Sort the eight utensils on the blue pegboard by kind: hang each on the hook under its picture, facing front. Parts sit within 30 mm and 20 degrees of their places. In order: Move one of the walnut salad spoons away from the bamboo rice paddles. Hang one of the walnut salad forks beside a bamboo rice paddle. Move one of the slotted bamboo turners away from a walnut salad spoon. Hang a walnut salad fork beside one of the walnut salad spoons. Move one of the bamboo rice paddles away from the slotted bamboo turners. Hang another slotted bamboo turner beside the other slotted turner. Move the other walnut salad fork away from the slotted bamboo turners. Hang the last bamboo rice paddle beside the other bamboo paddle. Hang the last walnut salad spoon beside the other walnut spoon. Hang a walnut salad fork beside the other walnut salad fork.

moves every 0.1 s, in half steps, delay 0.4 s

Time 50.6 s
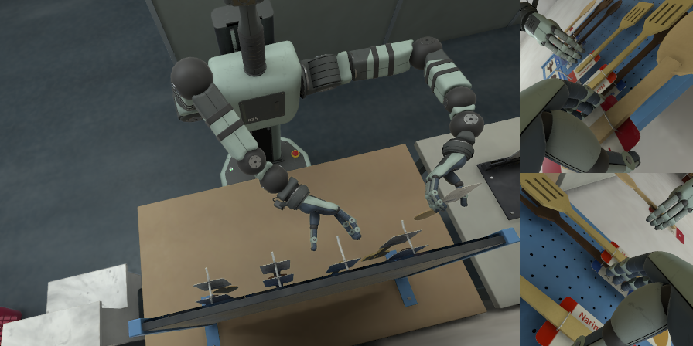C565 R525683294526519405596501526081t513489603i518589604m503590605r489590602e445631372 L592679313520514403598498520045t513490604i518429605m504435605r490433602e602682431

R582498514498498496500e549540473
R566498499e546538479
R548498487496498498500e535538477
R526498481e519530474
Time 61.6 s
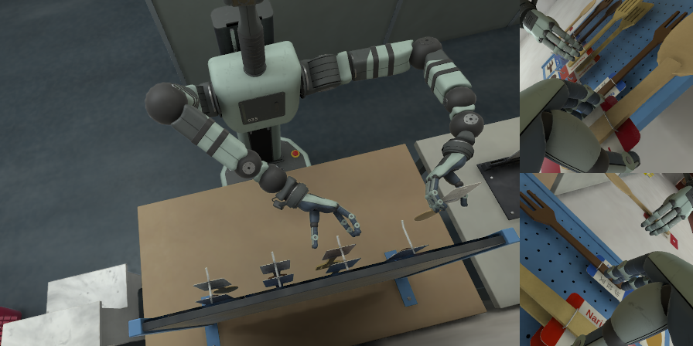C565 R526683296529516406595501530081t513490603i518585605m504590605r489590602e433636360 L592679313520514403598498520045t513490604i518429605m504436604r489434601e602682431

R568496496498502498500
R553498477498500498500
R535498459
R521498452
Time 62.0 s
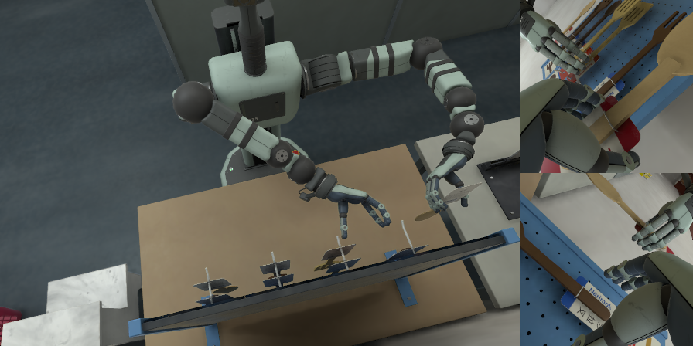C565 R545683301529515406595501530081t513490603i518585605m504590605r489590602e448639361 L593679313520515403598498520045t513490604i518429605m504436604r489434601e602682431

R511498460
R503498476
R500496492
hold
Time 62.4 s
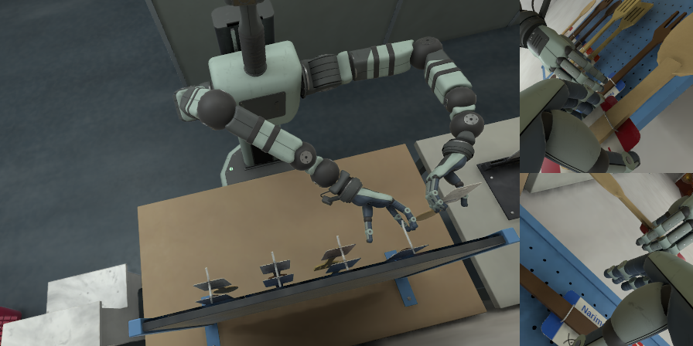C565 R556683298529513405596500529081t513490603i518585605m504590605r489590602e458646360 L592679313520514403598498520045t513490604i518429605m504436604r489434601e602682431

R496498502
hold
hold
hold
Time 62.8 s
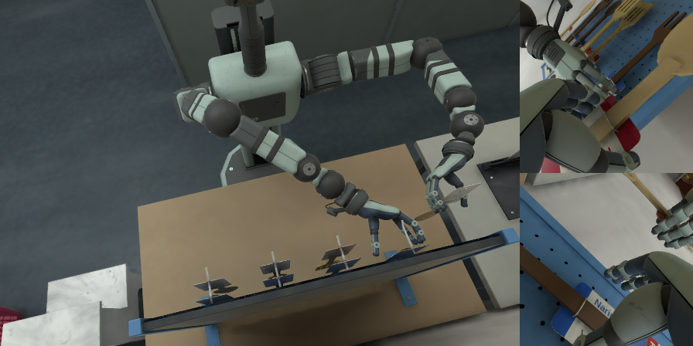C565 R559683290529513405596500529081t513490603i518585605m504590605r489590602e460649358 L592679313520515403598498520045t513490604i518429605m504436604r489434601e602682431

R498498494
R500500486500502498500t500501501i500501500m500498500r500498500
R500500478t500504501i500497500m500495500r500495500
R501498472500504500500r500495500
R501498474t500505501i500497500m500495500r500495500
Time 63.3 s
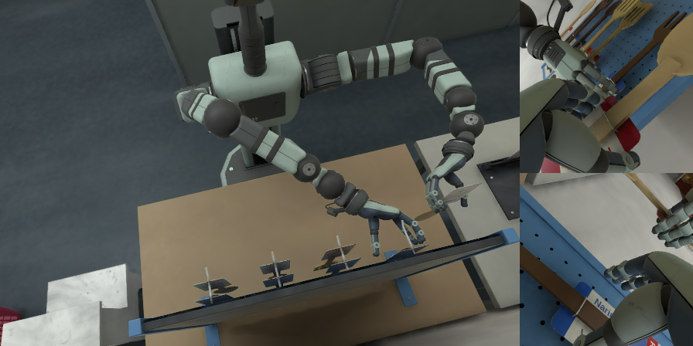C565 R559683290529513405596500529081t513490603i518585605m504590605r489590602e460649357 L592679313520514403598498520045t513490604i518429605m504436604r489434601e602682431

R502498482i500496500m500495500r500495500
Rm500495500r500495500
R498498500i500496500m500495500r500495500
Rt500501500i500497500m500495500r500495500
